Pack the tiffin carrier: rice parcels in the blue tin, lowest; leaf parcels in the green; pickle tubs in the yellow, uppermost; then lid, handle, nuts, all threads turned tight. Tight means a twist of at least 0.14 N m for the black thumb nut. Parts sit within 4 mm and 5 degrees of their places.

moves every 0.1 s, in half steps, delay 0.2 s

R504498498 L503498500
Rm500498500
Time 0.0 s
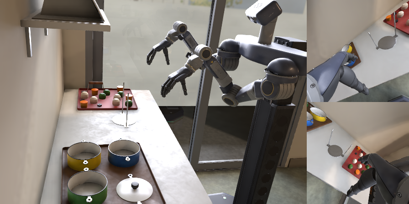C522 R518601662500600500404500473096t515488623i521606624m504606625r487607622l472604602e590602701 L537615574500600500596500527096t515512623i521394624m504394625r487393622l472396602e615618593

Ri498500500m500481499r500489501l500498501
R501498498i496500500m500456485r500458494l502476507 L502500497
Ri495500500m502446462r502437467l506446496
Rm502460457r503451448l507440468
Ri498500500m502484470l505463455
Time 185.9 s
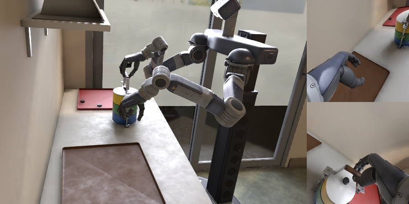C522 R475609612471595495407470478013t516532624i524559626m507560625r490543556l478542551e510622677 L490624518504598517598500479043t515482624i524424626m507425625r490459566l479461560e585603502

R502500501
hold
hold
hold
R505504504497500500500
R504512505
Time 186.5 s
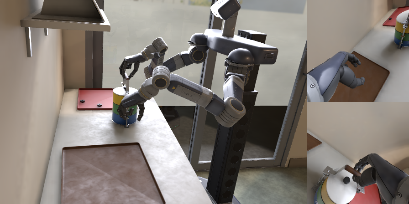C522 R475610612471595495407470478013t516532624i524559626m507560625r490543556l478542551e511623677 L490624518504598517598500479043t515482624i524424626m507425625r490459566l479461560e585603502

R504512505497500500500
R502508504t502512497i498493498m499496499
R502506504t501504499i499498499m500499499
Rt500499500i500501500m500501500
R502500501t500498500i500502500m500502500
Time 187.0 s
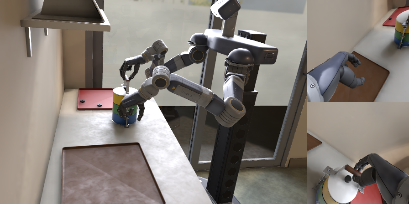C522 R476613612470595493407470479013t516532625i524560626m506560625r490543556l478542551e513625678 L490624518504598517598500479043t515482624i524424626m507425625r490459566l479461560e585603502

Rt500497500i500503500m500503500
Rt500496500i500504500m500504500
Rt500491500i500511500m500510500r500499502l501498503
Rt500493500r500498506l501497504
Rr500499504l500499503
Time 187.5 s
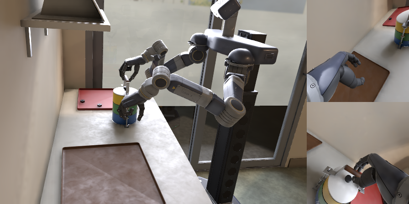C522 R476613612470595493407470478022t516527625i524564626m507565625r490543556l478542551e513626678 L490624518504598517598500479043t515482624i524424626m507425625r490459566l479461560e585603502

Rl500500502
Rr500500502l500500502
R503496502i500500499
R503480502r500500502l500500502
R502464501r500500502
R502456501r500500502l501500502e479466491
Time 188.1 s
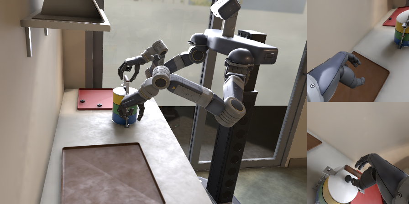C522 R476613612471595493407470479036t516521625i524573626m506572625r490541562l478540556e513626678 L490624518504598517598500479043t515482624i524424626m507425625r490459566l479461560e585603502

R503458502r500500502
R502474501
Rr500499501l500499501
Rr500499501
R502498504
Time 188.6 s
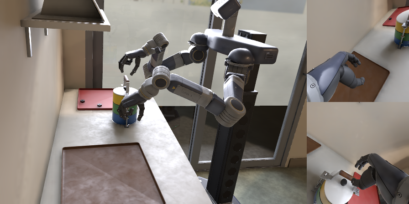C522 R476603612471595493407470478037t516521625i524573625m506572625r490541565l479540559e508618676 L490624518504598517598500479043t515482624i524424626m507425625r490459566l479461560e585603502

hold
Rt499497500i499505501m499496498
Rt499487501i497516502m499483487
Rt500476500i496526500m499474469
Rt500473498i494525498m500477461
Rt500480498i494516497m501489468
Rt500489498
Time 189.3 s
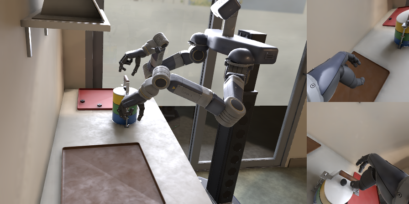C522 R476603612471595493407470478048t515508626i521589627m505554609r490540566l478539559e508618676 L490624518504598517598500479043t515482624i524424626m507425625r490459566l479461560e585603502

Rm501499493
Rm500501496
Rm500501497
Lt500503501i499496501m499504498
Lt500512501i497486501m498517488
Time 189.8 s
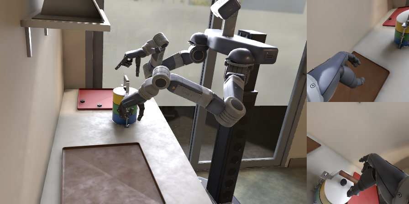C522 R476603612471595493407470478072t515488623i515605624m506543575r490540566l478539559e508618676 L490624518504598517598500479043t515482624i524424626m507425625r490459566l479461560e585603502

Lt500522500i494478500m499530468
Lt500525498i493478498m501525459
Lt500518498i494485497m501513468
Lt500509498m501502482
Li499497499m500500492
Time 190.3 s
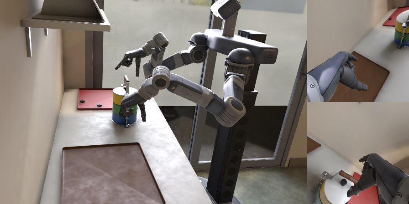C522 R476603612471595493407470478072t515488623i515605624m506544575r490540566l478539559e508618676 L490624518504598517598500479064t515507624i517399625m506456587r490459566l479461560e585603502

hold
R500498503t500504501i500496501
R491490511502496501500t500512502i500489502
R478482521504492501500t500512501i500488501
R459492539510486500500t500513500i500487500
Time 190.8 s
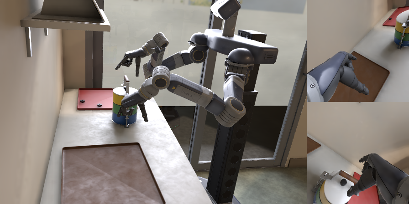C522 R476603612470595493407470478068t515490624i515602625m506544575r490540566l478539559e508618676 L490624518504598517598500479072t515512623i515394624m506457575r490459566l479461560e585603502

R443510554516482499500t500510500i500489500
R434530565516478499500t500512500i500488500
R430542567517476501500t500513500i500488500
R431552566517476501500t500511500i500494500e531524557
R435562561517476501500t500502500i500495500e532522550
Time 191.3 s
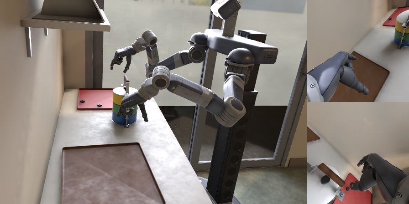C522 R461606626471596500412474460037t515510625i515581626m506544575r490540566l478539559e511619686 L490624518504598517598500479072t515512623i515394624m506457575r490459566l479461560e585603502

R441570556517476501500t500502500
R445576551517476501500t500499500i500499500
R452584546519476502500t500505499i500494499m500500499r500500499l501500499
R457590543519476502500t500502500i499499500r500500501l501500500
R466596534517476501500t500505499i500496499r500501500
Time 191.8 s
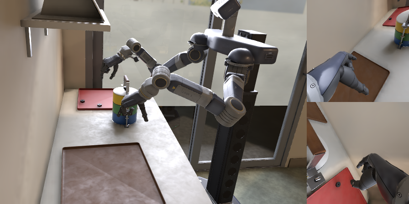C522 R444625641471595510424483437027t515517625i516575626m506544575r490540566l478539559e519626698 L490624518504598517598500479072t515512623i515394624m506457575r490459566l479461560e585603502

R472598526517476501500t500500501i500502500m500500501r500500501e519518508
R481596518517478501500t500499500e516516505
R490588513514480501500
R497568508512484501500
R500546503509490502500
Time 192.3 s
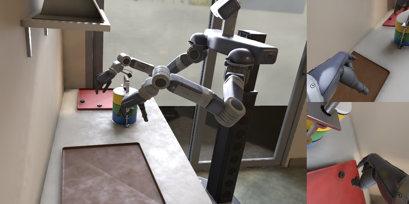C522 R435651649467593519440495420024t515520625i515574625m506543575r490540566l479539559e525632701 L490624518504598517598500479072t515512623i515394624m506457575r490459566l479461560e585603502

R502522501
hold
R502498501
hold
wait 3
R503498500
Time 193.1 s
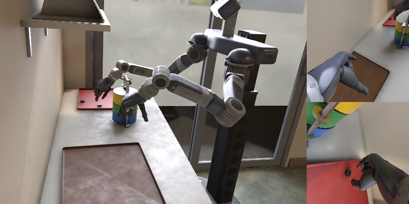C522 R435660650465591521445499416025t515519624i515574625m506543575r490540566l479539559e528634700 L490624518504598517598500479072t515512623i515394624m506457575r490459566l479461560e585603502

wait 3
R501514498
R501530498501500498500
R502538501
R502538501t500504500i500497500
R502530501t500512500i500489500
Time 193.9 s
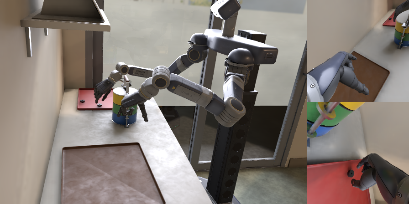C522 R435664649466592522445500416025t515519624i515574625m506543575r490540566l479539559e528635700 L490624518504598517598500479072t515512623i515394624m506457575r490459566l479461560e585603502

R502516501t500512500i500489500
R503506500t500505500i500494500
Rt501503499i501497499m500500499r500500499
Rt501509497i501491497m500500497r500500497l500500498
Rt502513496i502488496
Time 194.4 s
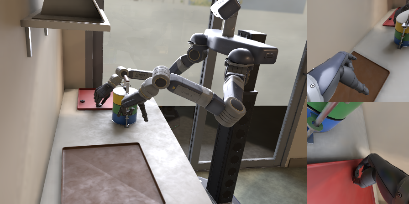C522 R435670649466591522445500416012t515527625i515566626m506543575r490540566l479539559e530637699 L490624518504598517598500479072t515512623i515394624m506457575r490459566l479461560e585603502

Rm500500497r500500497l501500497
Rt501513497i501488497m500500497r500500497
Ri501488497m500500497r500500497l501501497
Rm500500497r500500497
R502496501m500500497r500500497l500500498
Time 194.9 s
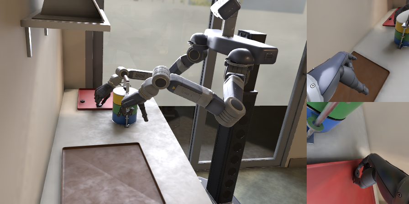C522 R435670649466591522445500416010t515529624i515565625m506544570r490540562l479539556e530638699 L490624518504598517598500479072t515512623i515394624m506457575r490459566l479461560e585603502

R502484501t502513496m500500497r500501497l500500498
R501466498
R504444488m500500497r500501498l500501498e478476506
R506426476
R511416463
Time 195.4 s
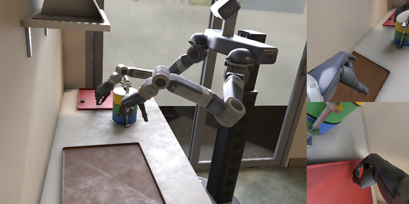C522 R435665649466592522445500416010t515529624i515565625m507544566r490541558l479540553e529637699 L490624518504598517598500479072t515512623i515394624m506457575r490459566l479461560e585603502

R516412449500502500500m500501499r499501499l500501499
R521412440500508500500
R525416436500512500500
R530420435500514500500r500502499l500501500
R535424436500514500500e457454461
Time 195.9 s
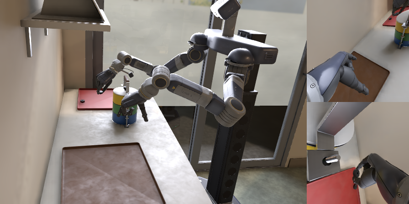C522 R438642636467591523442500418011t515529624i515565625m507545563r490542556l478541551e520628696 L490624518504598517598500479072t515512623i515394624m506457575r490459566l479461560e585603502

R539426434500514500500e457452457
R543428432500514500500e460452447
R549432434500514500500
R553434435500514500500
R557436436500516500500
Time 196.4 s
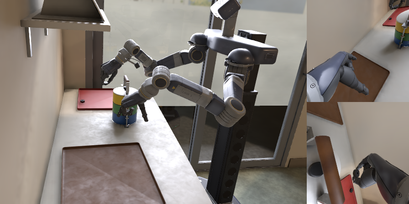C522 R447624619470591527433500426011t515529624i515565625m507545563r490543556l478542551e508616685 L490624518504598517598500479072t515512623i515394624m506457575r490459566l479461560e585603502

R562440439500516500500
R568446441500514500500
R575452442500514500500e492454428
R583466445500514500500
R581488454501514498500
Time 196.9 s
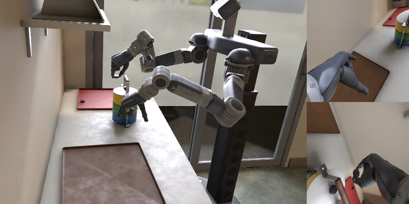C522 R466606600474591531422499437011t515529624i515565625m507545563r490543556l478542551e503604666 L490624517504598517598500479072t515512623i515394624m506457575r490459566l479461560e585603502

R556530473501510498500
R529568489500506500500
R508574499
R500558503
R502538504
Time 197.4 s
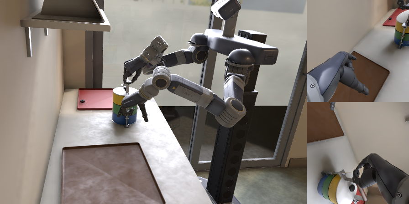C522 R481613591477591534416500445011t515529624i515565625m507545563r490543556l478542551e504604654 L490624517504598517598500479072t515512623i515394624m506457575r490459566l479461560e585603502

R503522502
hold
R500502503
hold
hold
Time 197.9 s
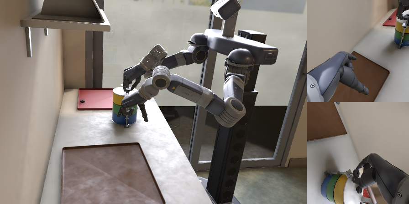C522 R481620591477591534416500445011t515529624i515565625m507545563r490543556l478542551e506610656 L490624517504598517598500479072t515512623i515394624m506457575r490459566l479461560e585603502

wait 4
R502498504
hold
hold
hold
R502504504
R504508505e499500507
R502506504
R500504503
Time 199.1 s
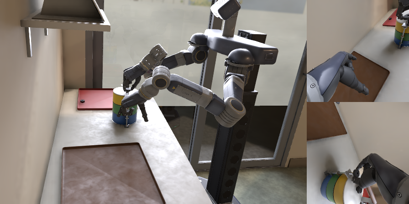C522 R481621591477591534416500445011t515529624i515565625m507545563r490543556l478542551e506611656 L490624517504598517598500479072t515512623i515394624m506457575r490459566l479461560e585603502

R502506504
R502506504
hold
hold
Rt500512497i502487496
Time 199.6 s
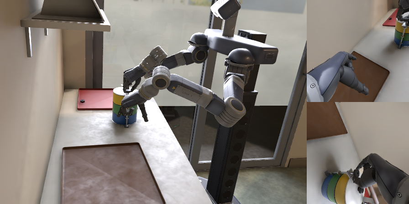C522 R481622591477591534416499445011t515529624i515565625m507545563r490543556l478542551e506611657 L490624517504598517598500479072t515512623i515394624m506457575r490459566l479461560e585603502

hold
hold
R503504502
R503510502
R500510503
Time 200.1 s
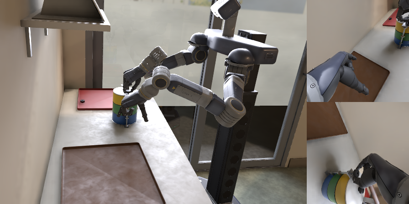C522 R481623591477591534416500445011t515529624i515565625m507545563r490543556l478542551e506611657 L490624517504598517598500479072t515512623i515394624m506457575r490459566l479461560e585603502

R500508503t501509498i501490497
R502504504t500503499i500497499
R502502504t500499500i500501500
Rt500498500i500502500
Rt500498500i500502500
